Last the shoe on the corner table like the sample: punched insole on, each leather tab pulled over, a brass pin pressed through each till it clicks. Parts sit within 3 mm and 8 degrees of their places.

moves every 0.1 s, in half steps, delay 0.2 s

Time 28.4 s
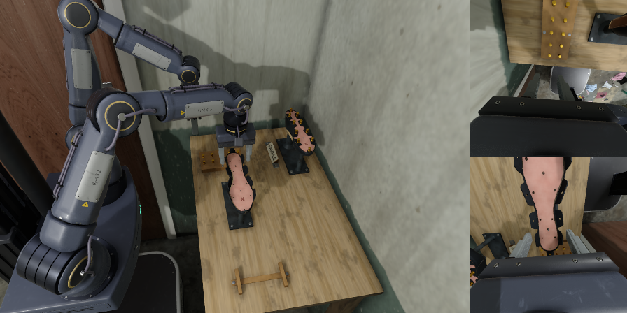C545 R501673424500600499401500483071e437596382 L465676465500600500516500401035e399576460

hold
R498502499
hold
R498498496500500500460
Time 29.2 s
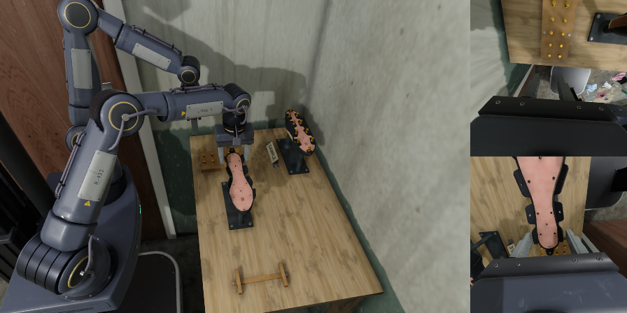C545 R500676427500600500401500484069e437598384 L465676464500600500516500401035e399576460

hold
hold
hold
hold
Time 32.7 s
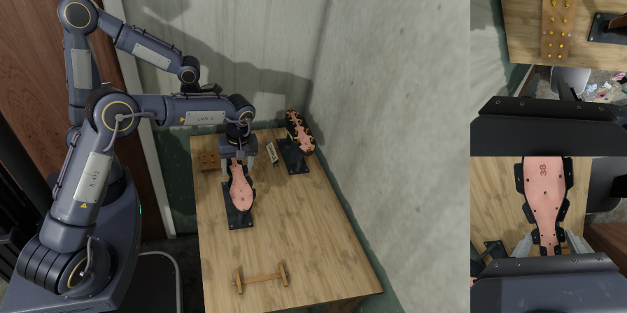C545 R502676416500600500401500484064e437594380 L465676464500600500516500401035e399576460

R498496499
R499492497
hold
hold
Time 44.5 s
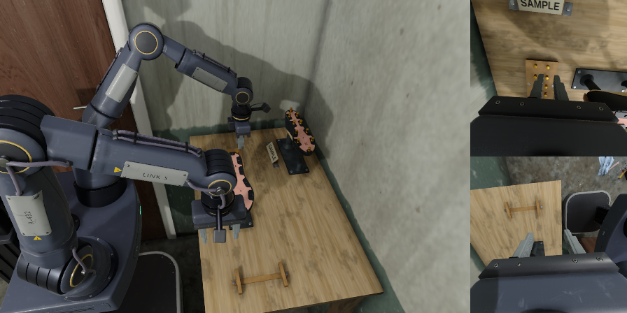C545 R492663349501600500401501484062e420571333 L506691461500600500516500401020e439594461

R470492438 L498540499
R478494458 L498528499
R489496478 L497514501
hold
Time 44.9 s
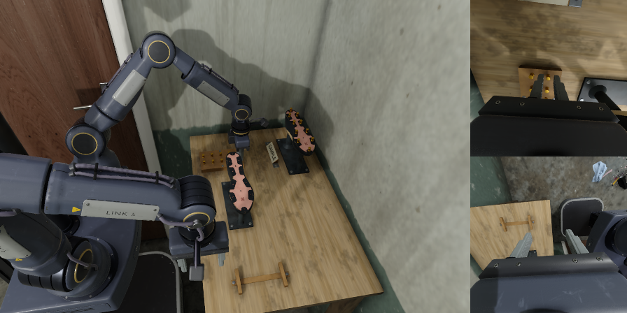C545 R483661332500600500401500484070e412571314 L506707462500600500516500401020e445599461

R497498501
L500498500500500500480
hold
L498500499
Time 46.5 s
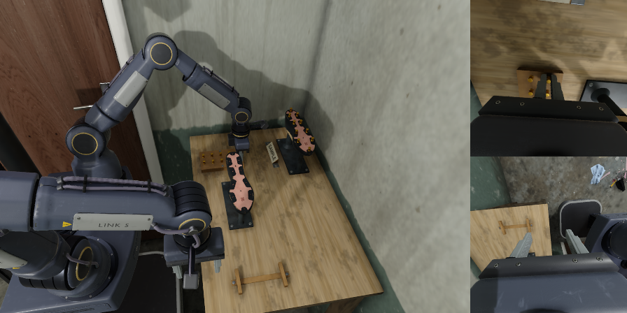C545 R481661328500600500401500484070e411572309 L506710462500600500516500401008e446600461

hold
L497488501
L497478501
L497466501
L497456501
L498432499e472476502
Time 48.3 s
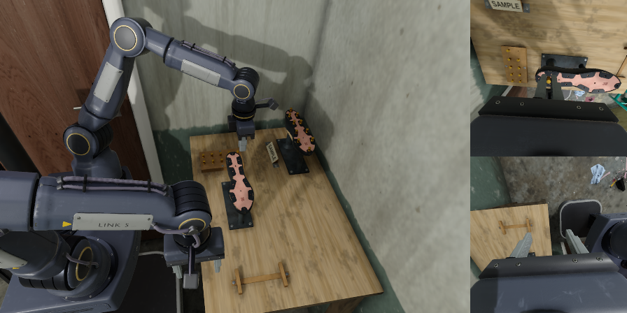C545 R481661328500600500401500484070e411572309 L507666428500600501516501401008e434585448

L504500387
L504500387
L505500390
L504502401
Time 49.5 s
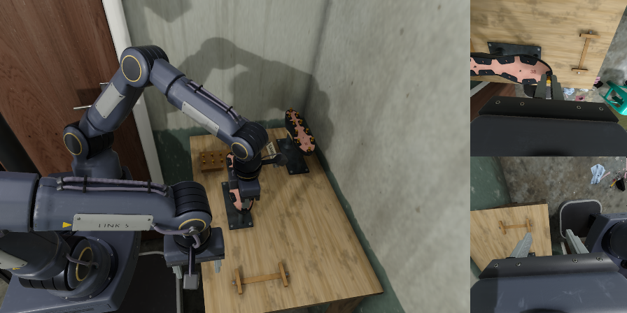C545 R481661328500600500401500484070e411572309 L508671380500600500516500401008e445591423

hold
hold
L496498502
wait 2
L499498502
hold
L499502502
L499508502
L499512502
L497512501
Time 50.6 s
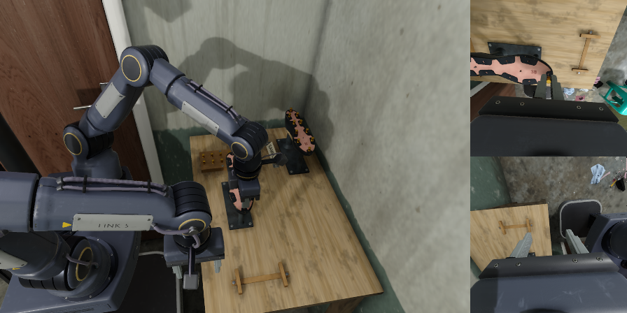C545 R481661328500600500401500484070e411572309 L508671380500600500516500401008e445591423

L497514501
L499518502
L499522502
L499524502
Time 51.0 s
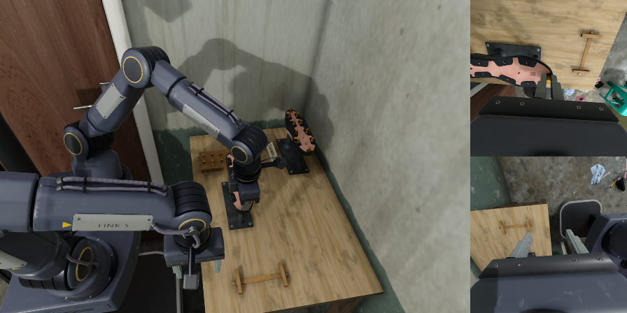C545 R481661328500600500401500484070e411572309 L508674380500600500516500401008e446592422

L499524502
hold
hold
L499508502
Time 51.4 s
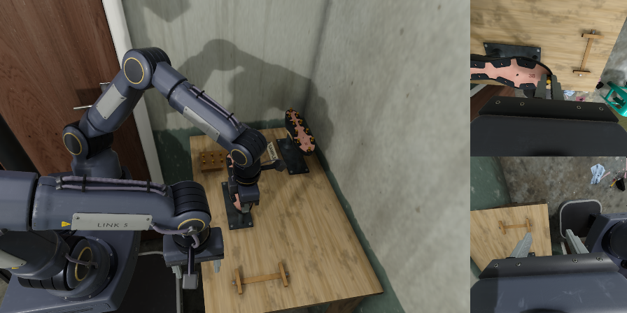C545 R481661328500600500401500484070e411572309 L508676380500600500516500401008e447592422

L499500502500500500512
L499498502
hold
L497496501
L497494501
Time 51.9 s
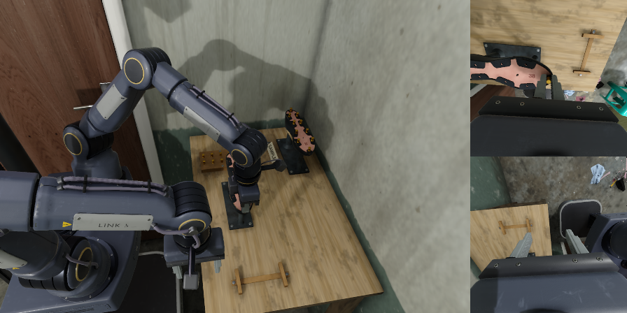C545 R481661328500600500401500484070e411572309 L508676380500600500516500401017e447592422

L497478501
L497464505
L495462521
L494470544
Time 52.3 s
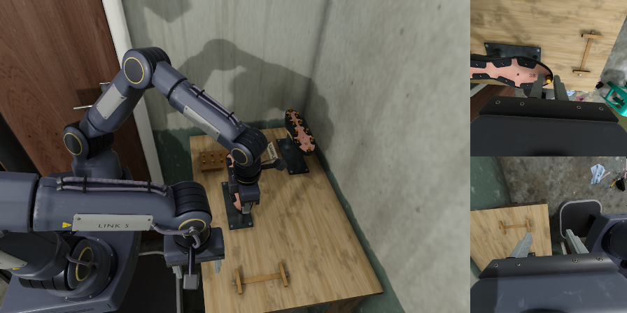C545 R481661328500600500401500484070e411572309 L508674380500600500516500401020e446592422

L492486572
L492494594
L491498605
L489498609
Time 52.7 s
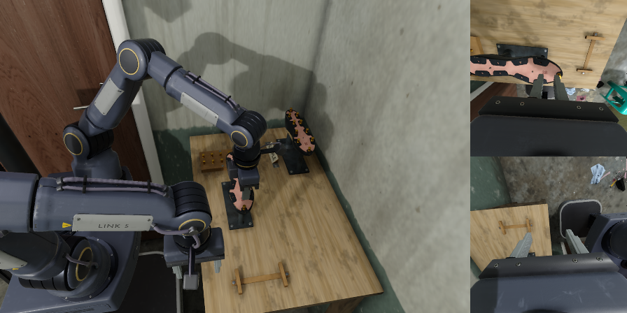C545 R481661328500600500401500484070e411572309 L507668389500600500516500401020e443588428

L489500611e477492562
L490500614
L491498610
L490498607
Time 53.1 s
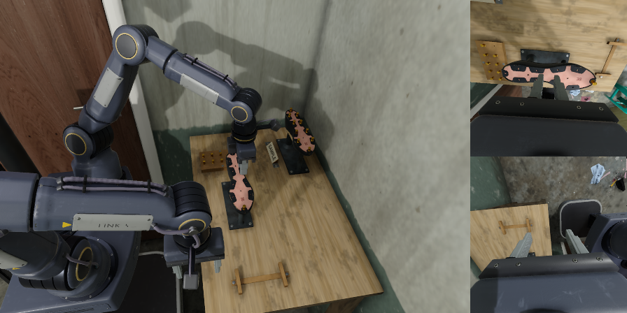C545 R481661328500600500401500484070e411572309 L506668413500600500516500401020e437585442

L489498609
L491500610
L489508611
L491518605
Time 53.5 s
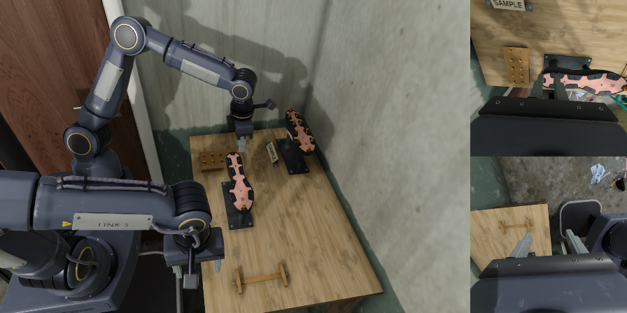C545 R481661328500600500401500484070e411572309 L505668437500600500516500401020e432585452

L491538598
L492560589
L493582568
L495594543
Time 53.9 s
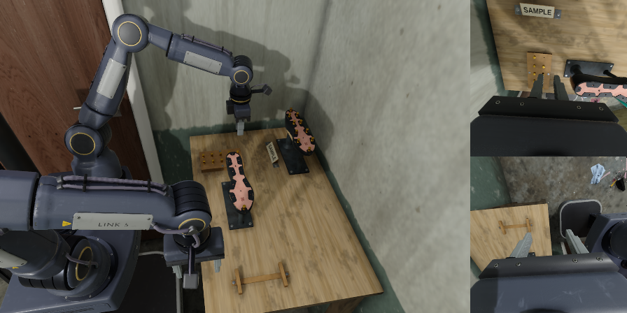C545 R481661328500600500401500484070e411572309 L505671457500600500516500401020e431587459

L497600522
L498600511
L496586502
L498562499
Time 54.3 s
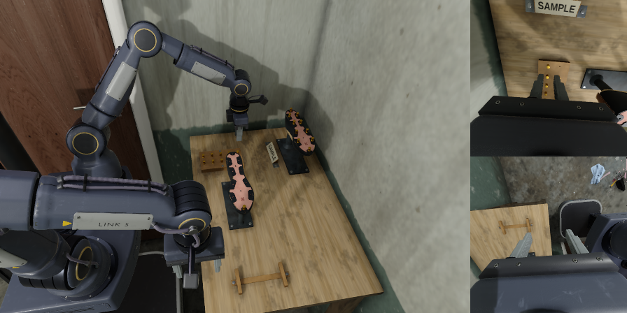C545 R481661328500600500401500484070e411572309 L504693471500600500516500401020e437594464

L498542499
L498530499
L498516499
hold
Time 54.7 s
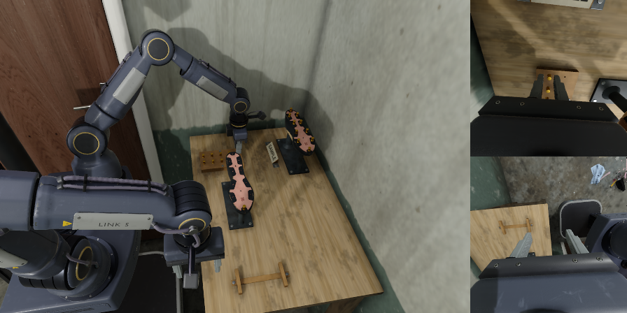C545 R481661328500600500401500484070e411572309 L504708471500600500516500401020e443600466

hold
L498498499500500500480
hold
hold
hold
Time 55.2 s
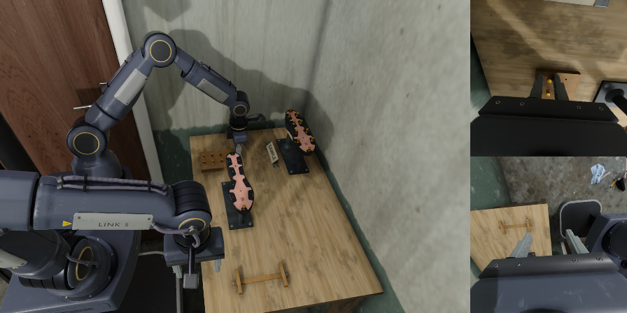C545 R481661328500600500401500484070e411572309 L504710471500600500516500401020e444601466

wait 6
L498500499
hold
hold
L499488497
L499478497
L498466499
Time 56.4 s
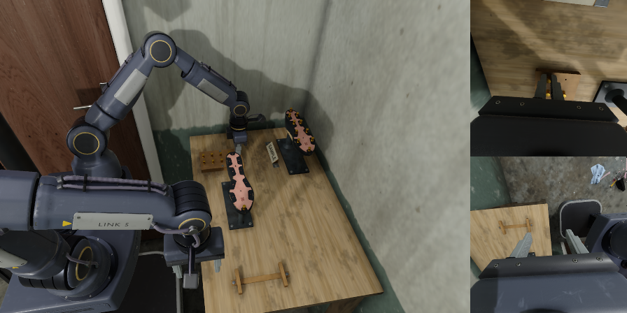C545 R481661328500600500401500484070e411572309 L504710471500600500516500401008e444601466

L498456499
L498434499
L498414499
L500396493
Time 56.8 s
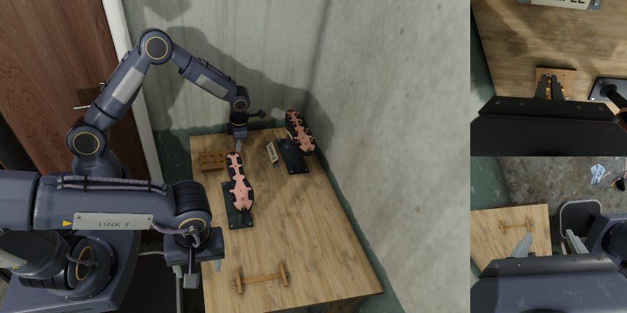C545 R481661328500600500401500484070e411572309 L504704471500600500516500401008e441598465

L501392484
L503398463
L507410444
L509428424
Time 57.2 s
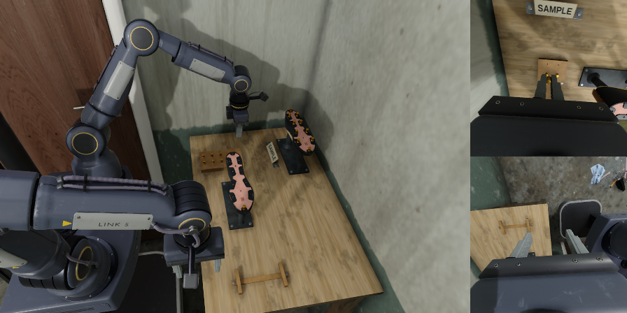C545 R481661328500600500401500484070e411572309 L504683469500600500516500401008e434590463

L511448406
L512472397
L514488391
L514496391
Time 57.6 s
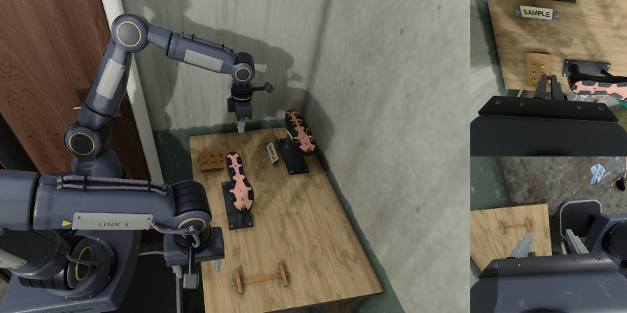C545 R481661328500600500401500484070e411572309 L506667453500600500516500401008e431585456

L514498391
L513498388
L514500391
L513500388498500499500e532516456
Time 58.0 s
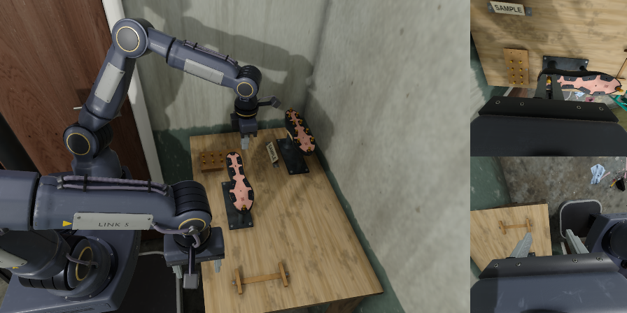C545 R481661328500600500401500484070e411572309 L508665433500600500516500401008e435585447

L513500393
L512502404
L509506419
L505520450
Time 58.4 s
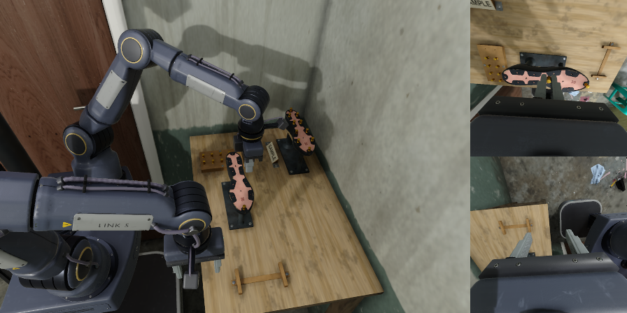C545 R481661328500600500401500484070e411572309 L511666408500600500516500401008e442588437

L502528472
L500520493
hold
hold
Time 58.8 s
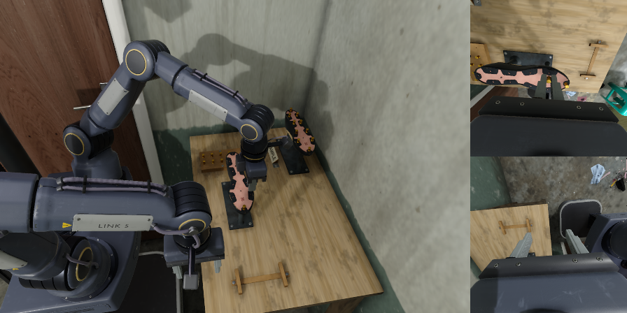C545 R481661328500600500401500484070e411572309 L513670393500600500516500401008e446591429

L497498501
L497500501
L496504502
L498510503
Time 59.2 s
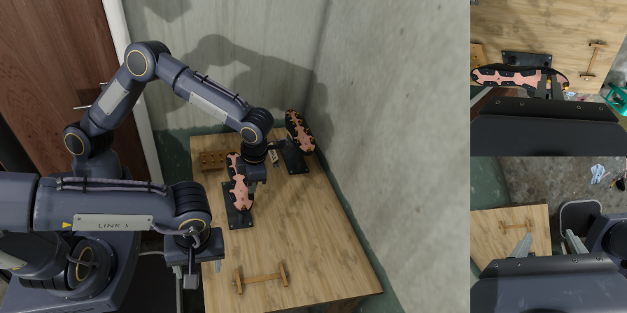C545 R481661328500600500401500484070e411572309 L513671393500600500516500401008e446591429

L498514503
L496514502
L497516501
L497518501
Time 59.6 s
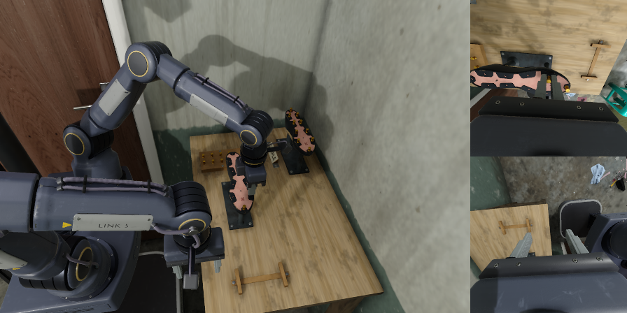C545 R481661328500600500401500484070e411572309 L512673393500600500516500401008e446592429

L499522502
L499524502
L499520502
hold
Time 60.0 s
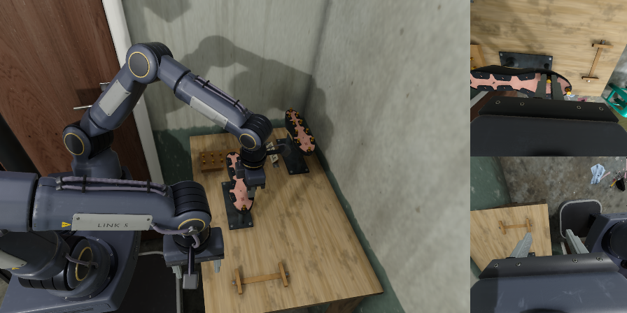C545 R481661328500600500401500484070e411572309 L512676393500600500516500401008e447592429

hold
L498508503
L498500503502500501512
L498498503
L496498502500500500500
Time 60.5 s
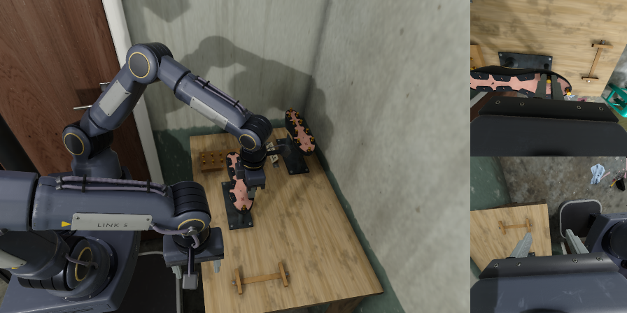C545 R481661328500600500401500484070e411572309 L512676393501600499516499401008e447592429

hold
hold
L499496502
L500494500
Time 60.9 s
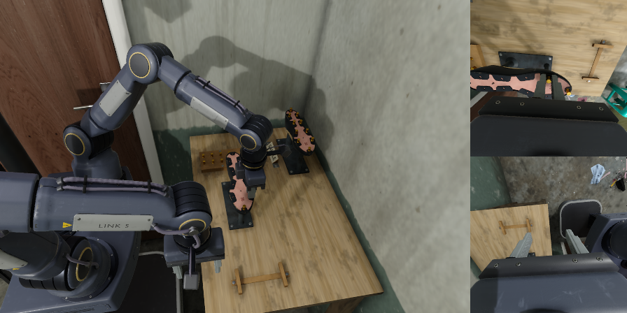C545 R481661328500600500401500484070e411572309 L512676393500600500516500401018e447592429

L497480501
L495464504
L493462522
L487472544
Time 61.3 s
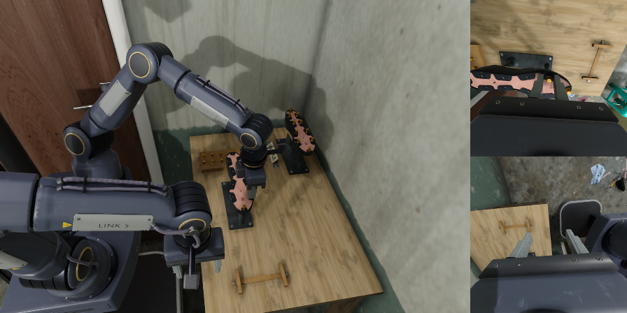C545 R481661328500600500401500484070e411572309 L512675393500600500516500401020e447592429

L479486573
L475494594
L471498606
L469498610
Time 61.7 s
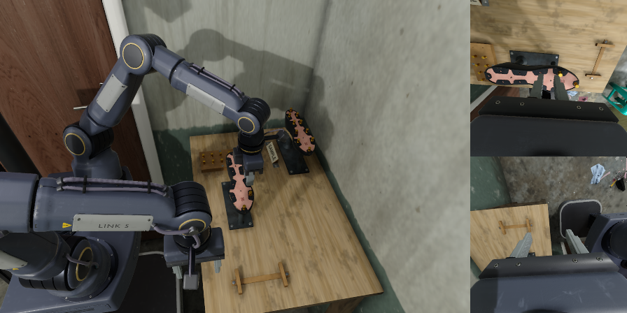C545 R481661328500600500401500484070e411572309 L510668402500600500516500401020e442588435

L470498608
L469500612
L470506608
L471516606
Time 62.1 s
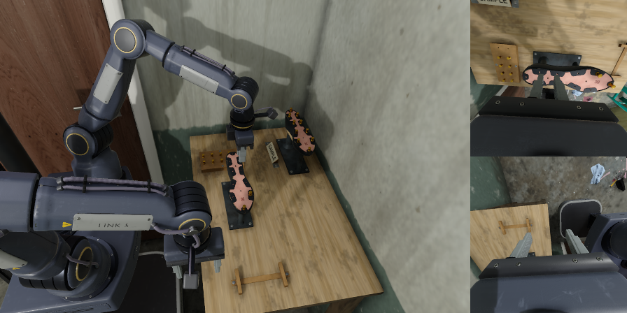C545 R481661328500600500401500484070e411572309 L505668426500600500516500401020e434584447

L473536600
L476556588
L480580569
L485596548
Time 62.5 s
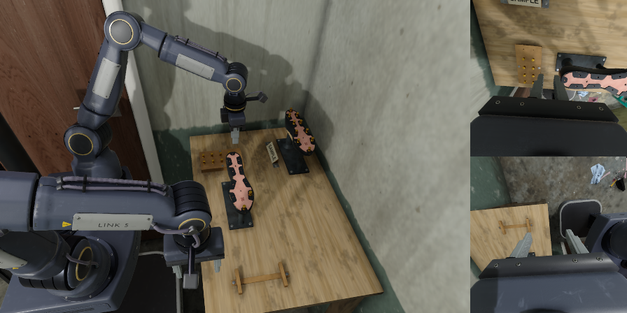C545 R481661328500600500401500484070e411572309 L501671446500600499516499401020e428584456

L492604526
L496600509
L497586501
L497564501
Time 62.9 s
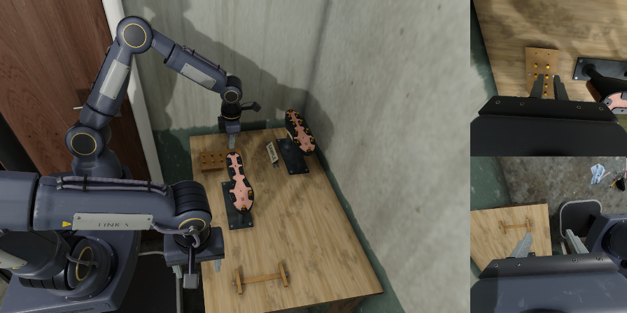C545 R481661328500600500401500484070e411572309 L497693460500600500516500401020e433589461

L497546501
L498530499
L498516499
hold
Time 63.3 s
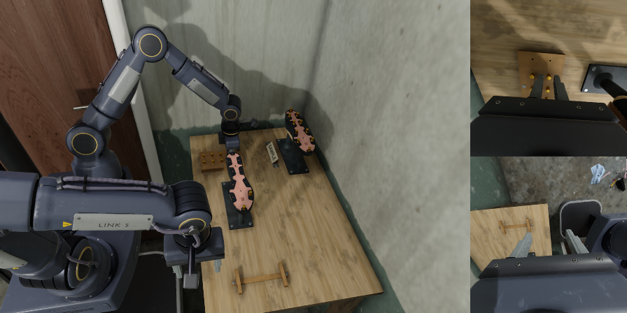C545 R481661328500600500401500484070e411572309 L497708461500600500516500401020e440595462

hold
L498498499500500500480
hold
hold
L500498500
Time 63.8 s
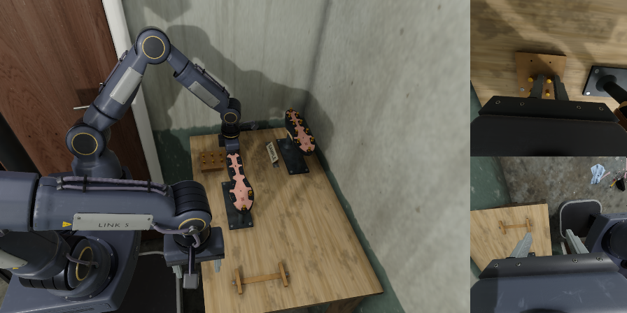C545 R481661328500600500401500484070e411572309 L497710461500600500516500401020e442596462

hold
hold
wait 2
L498490499
L498478499
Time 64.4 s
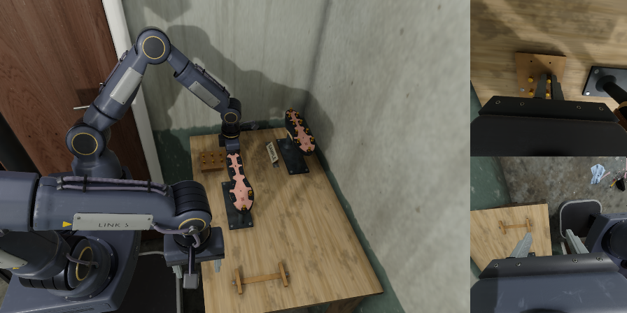C545 R481661328500600500401500484070e411572309 L497710460500600500516500401008e442596462

L498470499
L498462499
L498444499
L498424499
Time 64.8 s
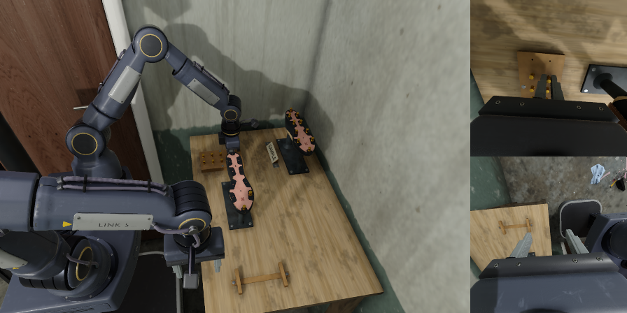C545 R481661328500600500401500484070e411572309 L497707460500600500516500401008e440594462

L498408496
L498402492
L501400477e462472491
L501406460
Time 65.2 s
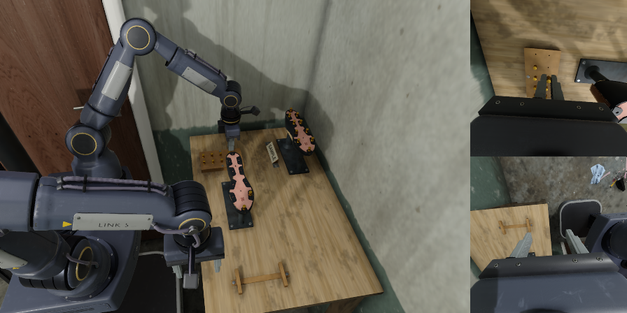C545 R481661328500600500401500484070e411572309 L497691460500600500516500401008e432588460

L502418436
L503438417
L505458407
L506478402
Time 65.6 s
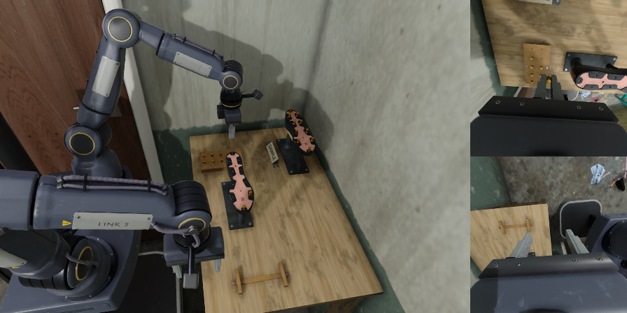C545 R481661328500600500401500484070e411572309 L498672452500600500516500401008e425583457

L505492397
L505498397
L506498395
L506498395
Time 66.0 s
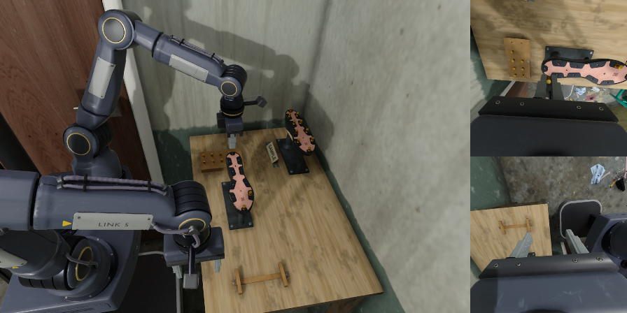C545 R481661328500600500401500484070e411572309 L498666430500600500516500401008e427581450

L504498394
L505500397
L505504411
L503510427
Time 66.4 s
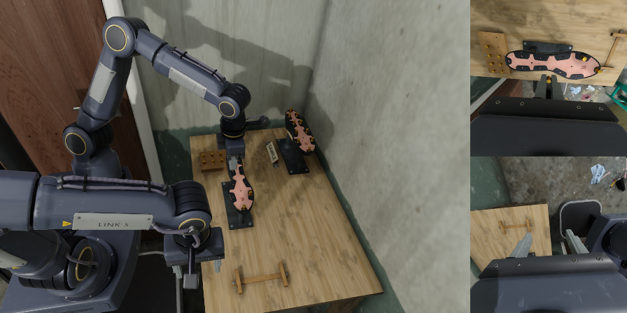C545 R481661328500600500401500484070e411572309 L499665407500600500516500401008e433582441

L502520455
L500526478
L499518494
hold
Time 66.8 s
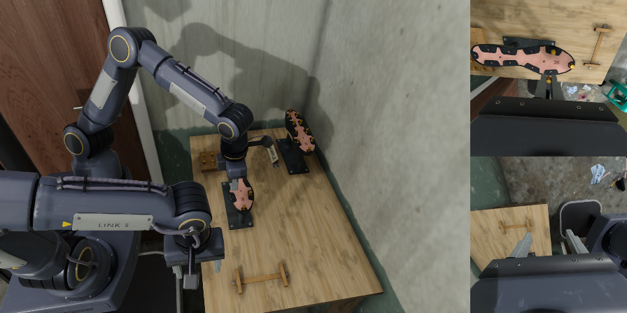C545 R481661328500600500401500484070e411572309 L500668392500600500516500401008e438585432

hold
L496498502
L496500502
L497506501
L497512501
L497514501
